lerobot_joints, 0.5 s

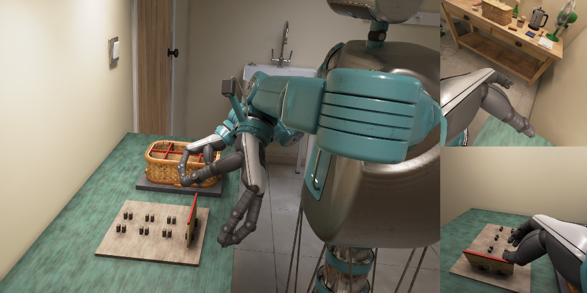R joints 27 26 -46 123 14 -69 78, 443 -18 133, 8 61 -79, 99 -12 0, 23, tips 16 28 125, 21 65 126, 5 65 126. L joints 127 63 -121 144 -107 115 51, 370 380 298, 72 31 -62, 62 -69 38, 96, tips 15 12 123, 21 -106 124, 4 -106 125. Torso joints 354. Base. Camera 325 898 623, 5 -92 -39, -99 -8 7
{"right_j1.pos": 26.5, "right_j2.pos": 25.5, "right_j3.pos": -45.7, "right_j4.pos": 122.8, "right_j5.pos": 14.4, "right_j6.pos": -68.8, "right_j7.pos": 78.3, "right_grip.pos": 24, "right_thumb_x.pos": 15.6, "right_thumb_y.pos": 27.6, "right_thumb_z.pos": 124.8, "right_index_x.pos": 20.9, "right_index_y.pos": 65.3, "right_index_z.pos": 125.7, "right_middle_x.pos": 4.6, "right_middle_y.pos": 65.2, "right_middle_z.pos": 125.6, "left_j1.pos": 126.8, "left_j2.pos": 62.6, "left_j3.pos": -120.8, "left_j4.pos": 143.7, "left_j5.pos": -106.5, "left_j6.pos": 115.1, "left_j7.pos": 50.6, "left_grip.pos": 100, "left_thumb_x.pos": 15.1, "left_thumb_y.pos": 12.0, "left_thumb_z.pos": 123.1, "left_index_x.pos": 21.2, "left_index_y.pos": -105.6, "left_index_z.pos": 124.2, "left_middle_x.pos": 4.1, "left_middle_y.pos": -106.2, "left_middle_z.pos": 125.3, "t1.pos": 353.9, "forward.pos": 0.0, "left.pos": 0.0, "turn_left.pos": 0.0}

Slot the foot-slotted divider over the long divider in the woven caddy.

{"right_j1.pos": 28.3, "right_j2.pos": 25.2, "right_j3.pos": -48.4, "right_j4.pos": 118.8, "right_j5.pos": 19.7, "right_j6.pos": -63.5, "right_j7.pos": 72.4, "right_grip.pos": 24, "right_thumb_x.pos": 15.2, "right_thumb_y.pos": 28.0, "right_thumb_z.pos": 124.9, "right_index_x.pos": 20.9, "right_index_y.pos": 65.4, "right_index_z.pos": 125.7, "right_middle_x.pos": 4.7, "right_middle_y.pos": 65.3, "right_middle_z.pos": 125.5, "left_j1.pos": 126.8, "left_j2.pos": 62.6, "left_j3.pos": -120.8, "left_j4.pos": 143.7, "left_j5.pos": -106.5, "left_j6.pos": 115.1, "left_j7.pos": 50.6, "left_grip.pos": 100, "left_thumb_x.pos": 15.1, "left_thumb_y.pos": 12.0, "left_thumb_z.pos": 123.1, "left_index_x.pos": 21.2, "left_index_y.pos": -105.6, "left_index_z.pos": 124.3, "left_middle_x.pos": 4.1, "left_middle_y.pos": -106.2, "left_middle_z.pos": 125.3, "t1.pos": 353.9, "forward.pos": 0.0, "left.pos": -0.1, "turn_left.pos": 0.0}
